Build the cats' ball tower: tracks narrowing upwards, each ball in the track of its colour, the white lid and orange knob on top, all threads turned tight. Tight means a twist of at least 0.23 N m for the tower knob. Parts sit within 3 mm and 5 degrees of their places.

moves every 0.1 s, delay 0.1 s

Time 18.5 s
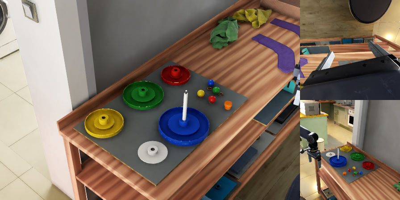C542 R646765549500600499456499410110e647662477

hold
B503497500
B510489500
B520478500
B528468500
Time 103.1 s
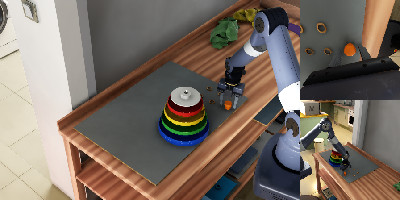C542 R591823599500600500592500460053e608691559

hold
R501500500500500500480
hold
hold
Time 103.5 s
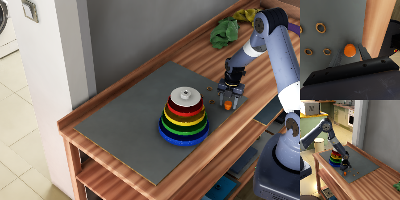C542 R591824599500600500592500460048e608692560

R500499499
hold
hold
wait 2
R500492499500498500500
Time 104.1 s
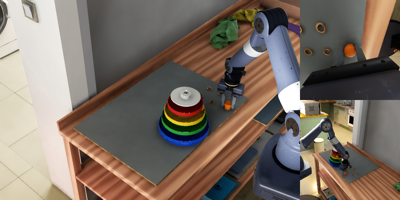C542 R591824599500600500592500460035e608692560

R500482499500495500500
R498469498500491500500
R496459497500488500500
R492452495500485499500
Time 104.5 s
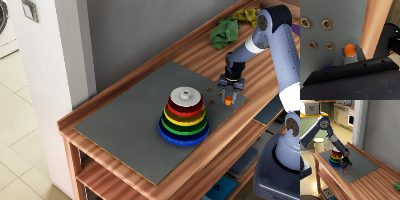C542 R590814598500600500595500469035e609687556

R489452492500483499500
R484454489500483500500
R480455486499483500500
R474460483499483500500
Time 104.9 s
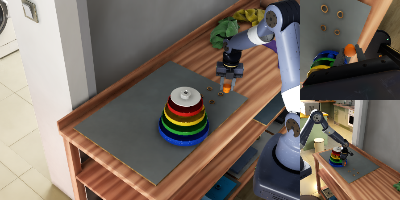C542 R584793595500600500600500494035e611676543

R470465482500483500500
R466469480500483500500
R464474477500484500500
R462479476500485500500
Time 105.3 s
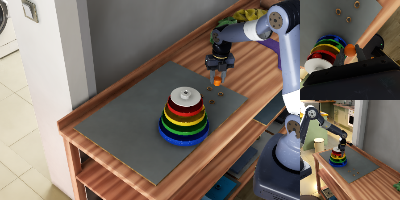C542 R571779586501600500598499520035e610669531

R460481475500485501500
R460483475499486501500
R459483475499485500500
R461487476500485500500
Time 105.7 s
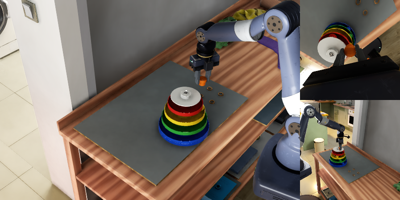C542 R553770575500600500591500542035e605668524

R464490478500486500500
R473494483499489500500
R484500490499492501500
R493502495
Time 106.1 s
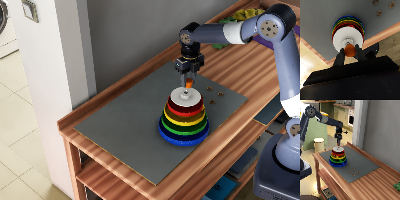C542 R539767566501600500581499558035e600669521

R499502498
R501502500
hold
hold
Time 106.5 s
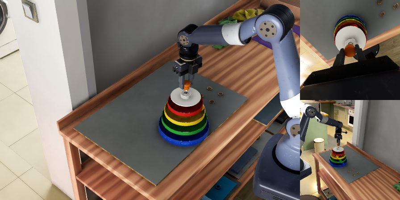C542 R538768565500600500580500560035e598670521

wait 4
R502499500
hold
hold
hold
R501504501
R502508501
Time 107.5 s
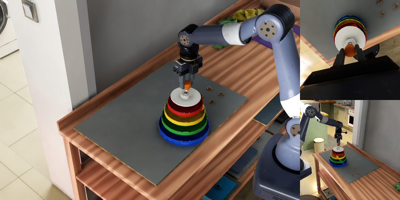C542 R538768565500600500580500560035e599669521

R502509501
R501507500
R501506500
R501504500
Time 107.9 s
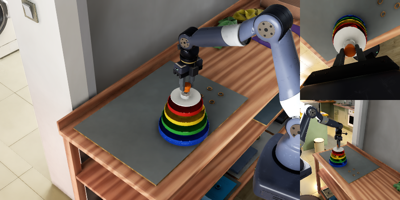C542 R538772566500600500580500560035e597670522

R501505500
R501507500
hold
hold
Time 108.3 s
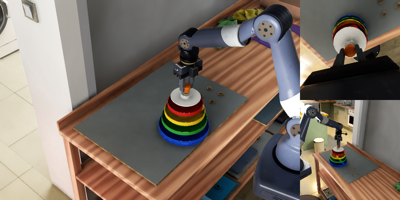C542 R538772566499600500580501560035e597670522

hold
R501501501501522500500
R501501501501545500500
R501501501500554500500
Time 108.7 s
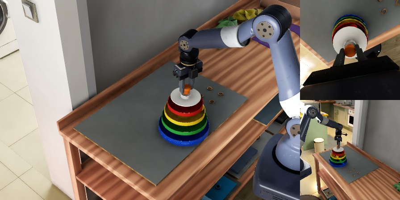C542 R538774565500600500587500549035e597671522

R501501501500555500500
R501501501500555500500
R501501501500555500500
R501501501500556500500
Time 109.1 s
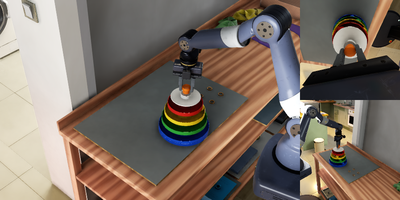C542 R538774565500600500596500471035e597671522

R501501501500555500500
R501501501500556501500
R501501501500556501500
R500501501500555500500
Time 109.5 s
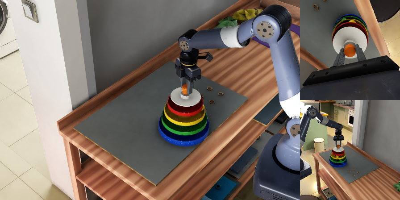C542 R539774565500600500543500410035e597671522

R500501501500554500500
R500501501500555501500
R500501502500554501500
R501501502500555501500
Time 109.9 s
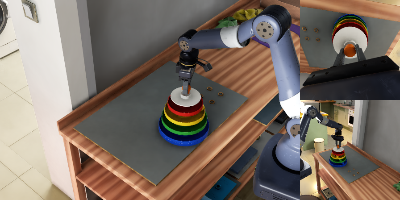C542 R539774565500600500454500411035e597671522

R501501502500555501500
R501501502500555501500
R501501502500555501500
R501501502500556501500
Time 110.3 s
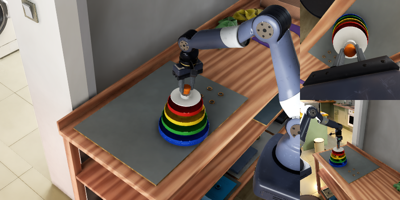C542 R539774565501600500407501463035e597671522

R501501502500555501500
R501501502500554501500
R501501502500554502500
R501501502501555502500
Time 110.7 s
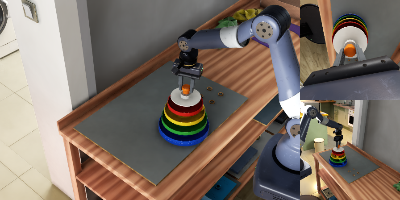C542 R538774565501600500410501543035e596671523

R501501502501554501500
R501501502501555501500
R501501502501556501500
R501501502501555501500
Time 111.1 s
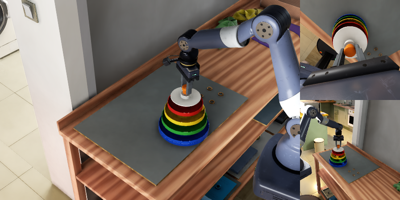C542 R538774565501600499470501595035e596671523

R501501502501550501500
R501501502501532500500
hold
hold
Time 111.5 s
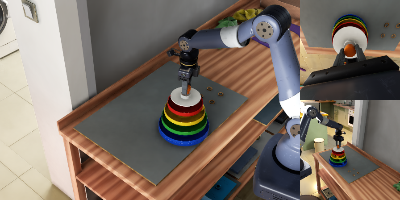C542 R538774565500600499537500593035e596671523

hold
R501501501501500500511
hold
hold
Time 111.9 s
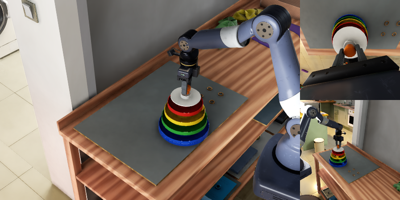C542 R538774566500600500539500592042e597671523

hold
R501499500500488500500
R501499500500466500500
R501499500500451500500
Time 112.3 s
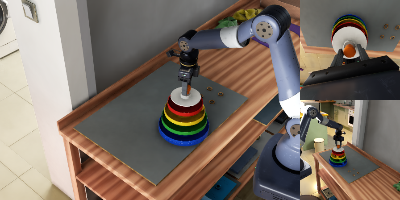C542 R539774566500600500525500597046e596671523

R501499500500446500500
R501499500500445500500
R501499500500445500500
R501499499500444500500
